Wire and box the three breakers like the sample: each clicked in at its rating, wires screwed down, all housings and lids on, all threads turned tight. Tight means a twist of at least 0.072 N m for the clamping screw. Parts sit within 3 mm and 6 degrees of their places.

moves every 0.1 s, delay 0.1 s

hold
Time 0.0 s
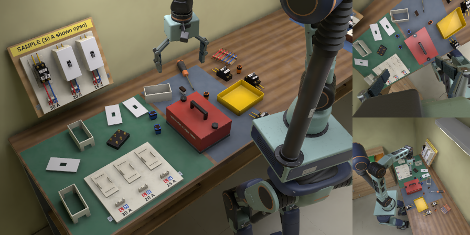C545 R506694506500600500594500535138e589605484

hold
hold
Re501500505
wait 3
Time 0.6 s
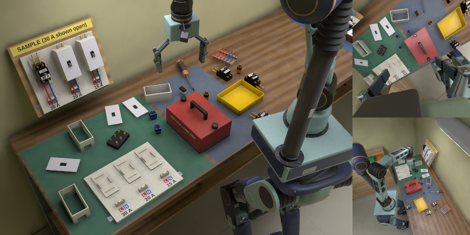C545 R506694506500600500594500535138e590605485

hold
B499503502
B498508507
B497513512
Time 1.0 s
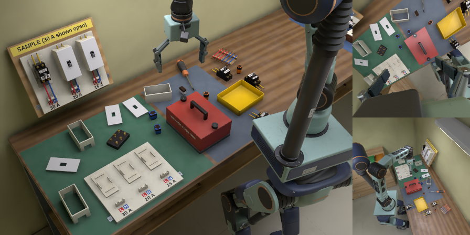C545 R506694506500600500594500535138e589605485

B496518516
B495524520
B494528524
B494531527
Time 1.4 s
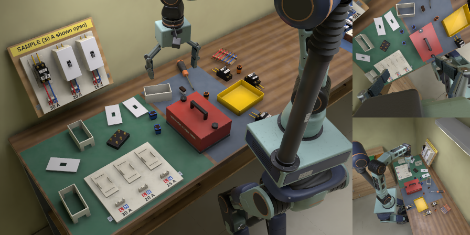C545 R496694495500600500592501540138e579605477

B493533530
B492535531
B491536532
B492536531
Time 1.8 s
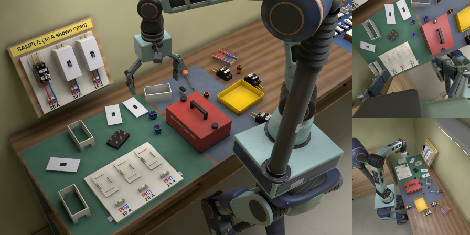C545 R484694478500600500588500547138e569605468

B492534531
B492533530
B493531527
B494527524
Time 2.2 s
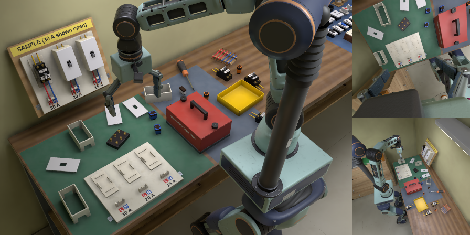C545 R471694457500600500583500555138e557605455

B495523521
B496519516
B497514512
B498508507
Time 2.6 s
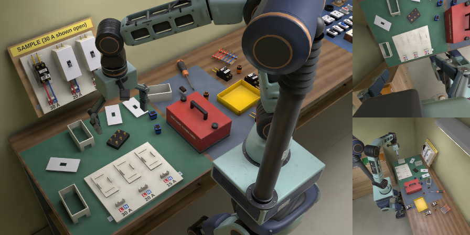C545 R462694441500600500579500561138e548605444

hold
hold
hold
hold
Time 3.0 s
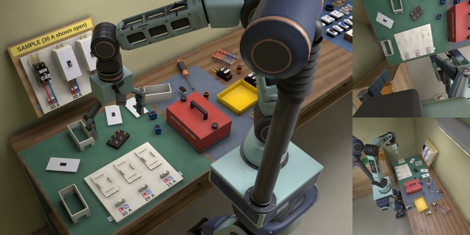C545 R462694439500600500579500561138e547605444

hold
R503501502500500500495
R506502504500500500480
R512504507
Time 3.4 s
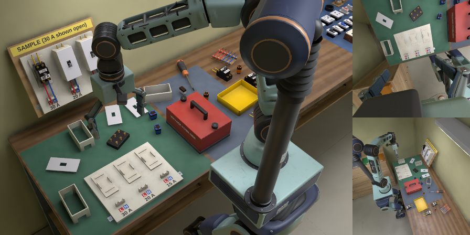C545 R462694440500600500579500561133e548605444

R517506510500499500469
R521508513
R524509516500499500464
R526509517
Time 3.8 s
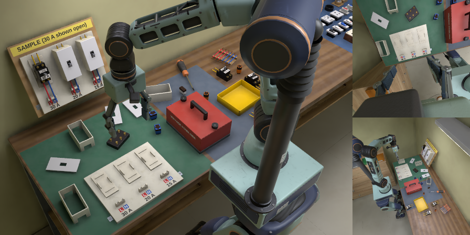C545 R470697444499600500578501562094e554604444

R526509517500500499475
R527511521
R527513528500499500488
R528515536500498500500
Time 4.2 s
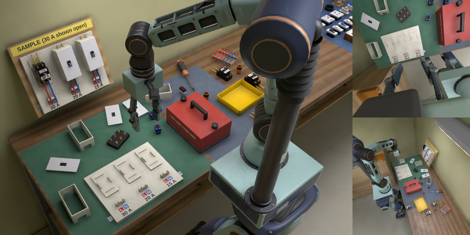C545 R482702453500600500578501563060e563602443

R530517544
R531519550501499499500
R531520552501498499500
R533520553
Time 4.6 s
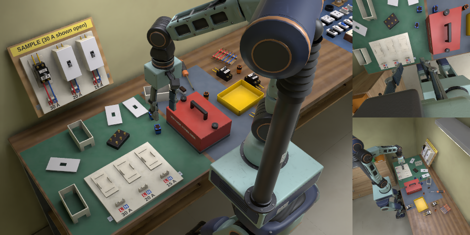C545 R494709473500600499577501564058e568602443

R535520552500499500500
R539519546501499500500
R544518542501499500500
R550517536501499499500
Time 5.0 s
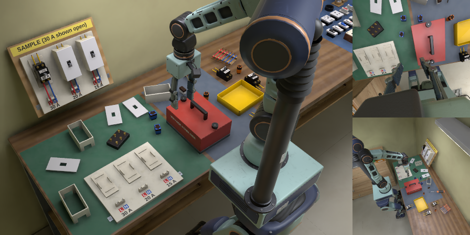C545 R510718494499600499575501566058e568602446

R554516532501499499500
R556515529
R558514529501499499500
R558515529501498499500
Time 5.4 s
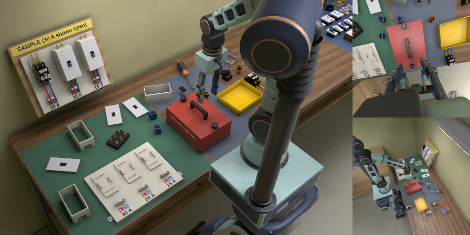C545 R537726509499600499574501567058e570602448

R558515529
R558515526501499499500
R557515522
R558517515501499499500
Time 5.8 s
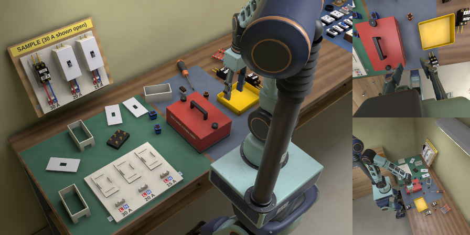C545 R559731519499600500573501568058e567603453

R558518507500498499500
R552517499
R544516494501499499500
R531511493
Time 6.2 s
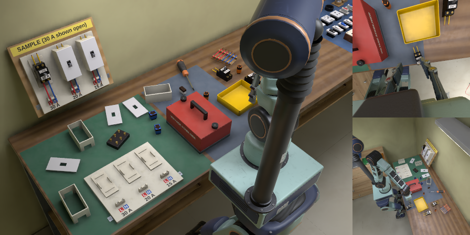C545 R583739521499600499572501570058e566605463

R519507495
R509503499
hold
R500500500
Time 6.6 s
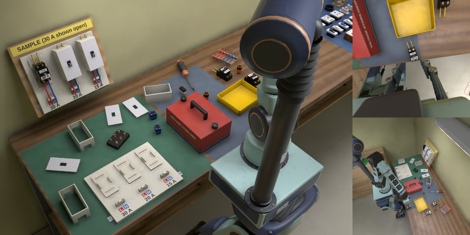C545 R590742520499600500571500570058e567605467

hold
hold
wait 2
R501505501500498500500
R502512502500497500500e493505516
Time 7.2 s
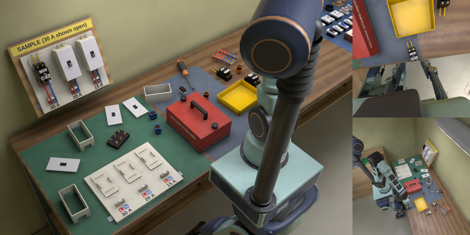C545 R590742520500600500571500570058e567605467

R504520504500496500500e493509525
R505526505500495500500
R504528503500496500500
R502529502
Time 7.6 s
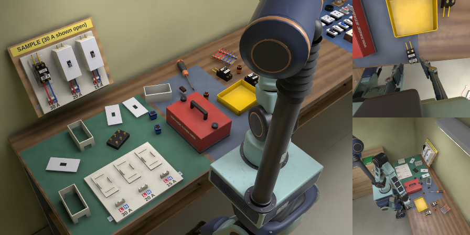C545 R592751521500600500566500575058e565610480

R501529500
R501527500
R500521500
R498517498
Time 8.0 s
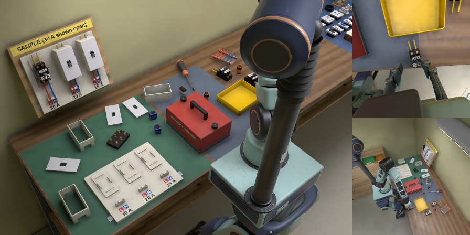C545 R593762522501600501566499575058e568615489

R496518496
R494517493
R491514490
R490512489495499503460
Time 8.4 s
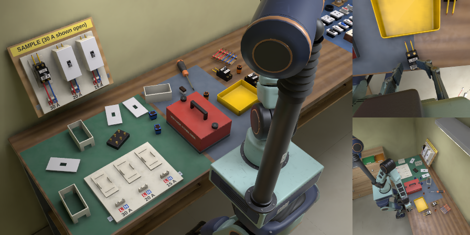C545 R593765523502600503566497575054e569617492

R499504499498500502460
R500501499499500502460
R500500500499500501490
R500501500499500500490
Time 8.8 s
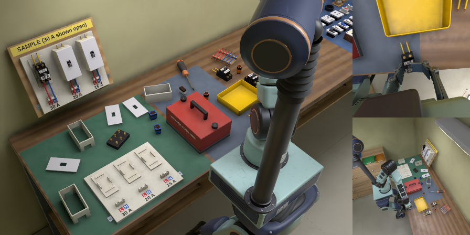C545 R592767521500600501565500576042e570617493

R500501500500500500490
R500501500500500500490
R501501501500500500490
R500500501500500500490
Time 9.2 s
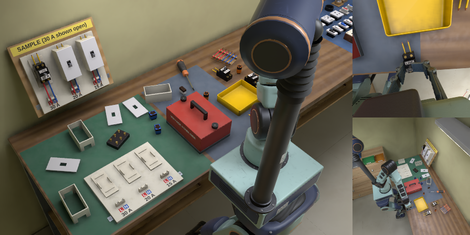C545 R592767521500600500566501576037e570618493

R500500501500500499490
hold
R500500500501500500490
R500500500501500500490
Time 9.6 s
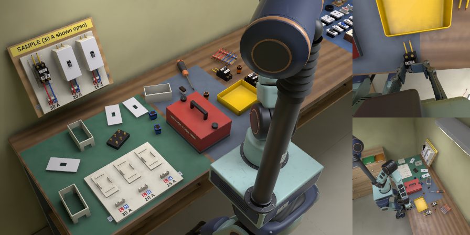C545 R592768522500600500565500576034e569618493

R500499500500500500490
hold
R500500500
R500500500500500500514
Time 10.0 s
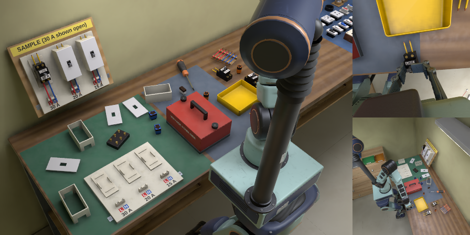C545 R592767521500600500566500576033e569617493

R500500500
hold
hold
hold
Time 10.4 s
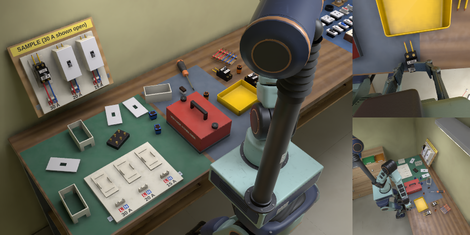C545 R592767522500600500566500575051e569617493

hold
R499498499
R499493498
R499484499
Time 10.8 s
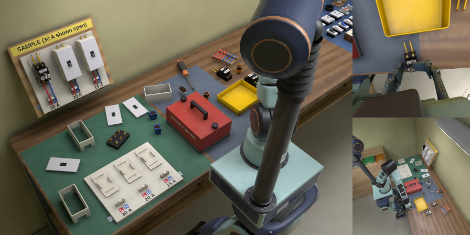C545 R592766522500600500565500576051e569616491

R500477500
R500474500
R500476500
R500482500
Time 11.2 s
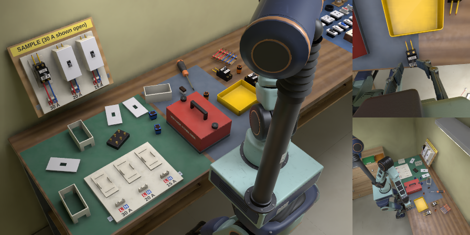C545 R592756521500600500566500576055e566611482

R500488500
hold
hold
hold
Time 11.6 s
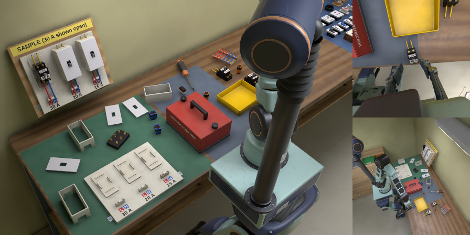C545 R592752521500600500566500576058e566610479

hold
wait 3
R501502503
R502505505
R502513505
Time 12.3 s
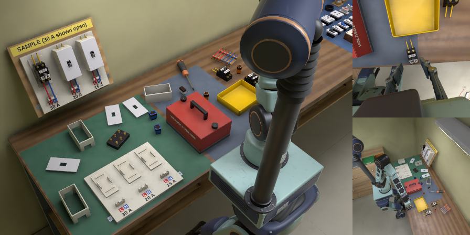C545 R592753522500600500565500576058e566611481

R502521503
R501524502
R500524500
R500519500
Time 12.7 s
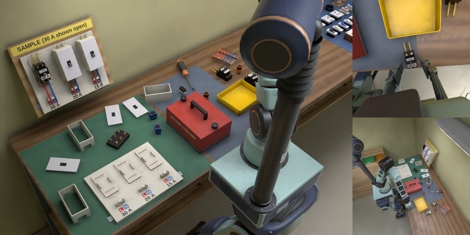C545 R593760524500600500566500576058e567614488

R500514500
R500509500
R500505500
hold
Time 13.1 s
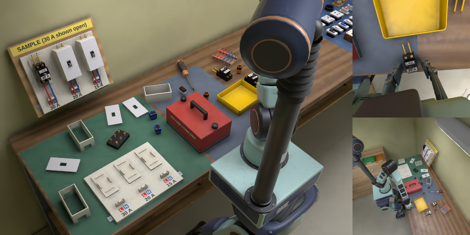C545 R593767523500600500566500576058e570618494

hold
R500500500500500500460
R500500500500500500460
R500500500500500500460
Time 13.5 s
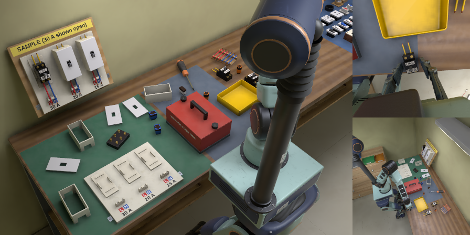C545 R593767523500600500565500576052e570618494

R500500500500500500460
R500500500500500500464
hold
hold
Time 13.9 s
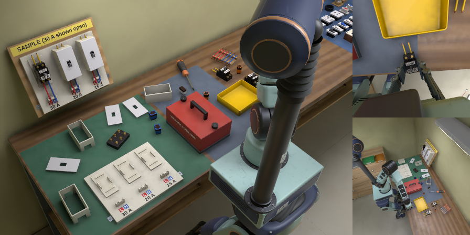C545 R593767523500600500565500576035e570618494

hold
R500497500e495499499
R500493500
R499485500
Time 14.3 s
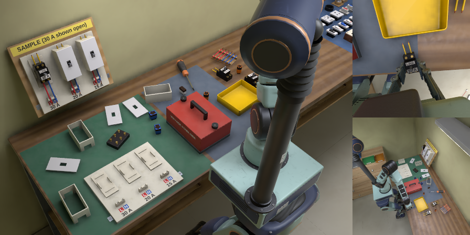C545 R593767524500600500566500576035e568617493

R500476500
R500465500
R499457500
R493453500500501500500
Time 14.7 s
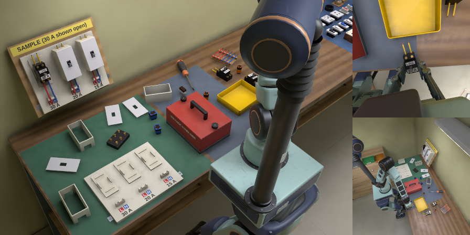C545 R593754524500600500565500576035e565610480

R484453501
R471458502499501500500
R458465502499502500500
R447475498
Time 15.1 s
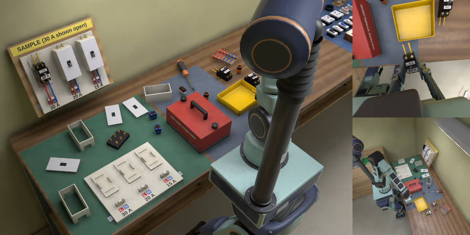C545 R583735524500600500567500574035e566604461

R440482493500502500500
R438490485
R438495480500502501500
R438499476500503501500
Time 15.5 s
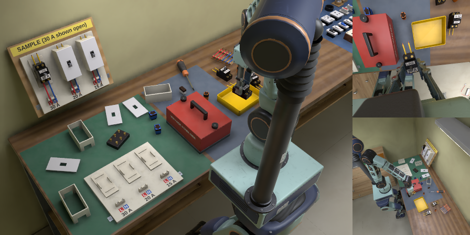C545 R558728519501600501569499573035e568602452

R437500475
R437500475499502501500
R437500474499502502500
R441500469499502502500
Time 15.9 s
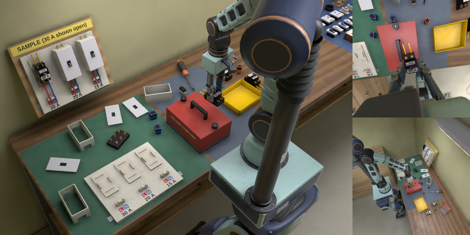C545 R534728510501600501571498571035e566602450

R447500463499503501500
R454500456
R458501449500502501500
R462501444500503502500
